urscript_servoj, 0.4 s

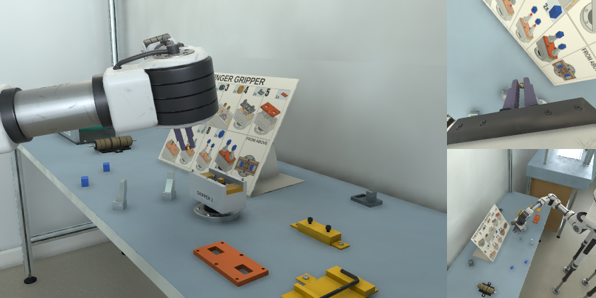R joints 22 98 -82 106 83 -82 7, 712 301 920, 30 21 -93, 94 -22 25, 11. Torso joints 555. Base. Camera 433 -623 1141, 36 90 -24, 93 -37 0
servoj([0.3788, 1.7048, -1.4324, 1.8552, 1.4504, -1.4291, 0.1230])
rq_move(230)
set_torso([0.555])
set_base([0.000, 0.000, 0.0000])

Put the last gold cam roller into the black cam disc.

servoj([0.6047, 1.6000, -1.3344, 1.8060, 1.7092, -1.4873, -0.4758])
rq_move(254)
set_torso([0.554])
